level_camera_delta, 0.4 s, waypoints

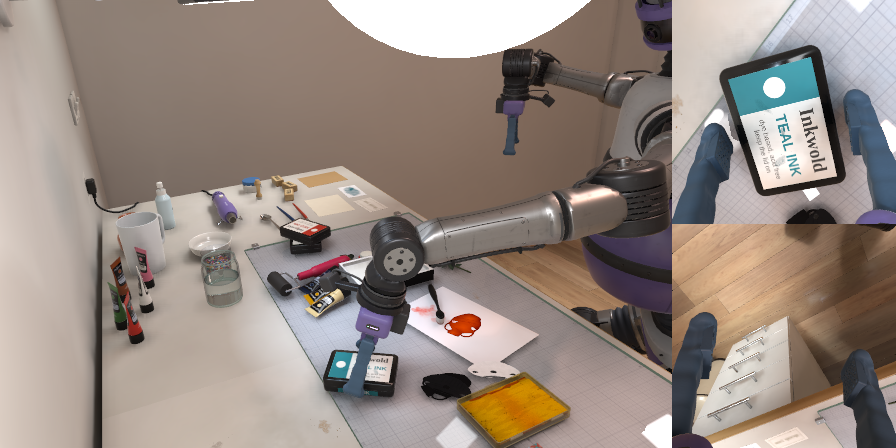R 444 383 1334, 0 100 0, -38 0 -93, 100. L 7 516 636, -27 96 6, 21 0 98, 90. Camera 543, -2 40 92, 100 6 0

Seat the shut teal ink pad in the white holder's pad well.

R500500500 L500500500501500501473
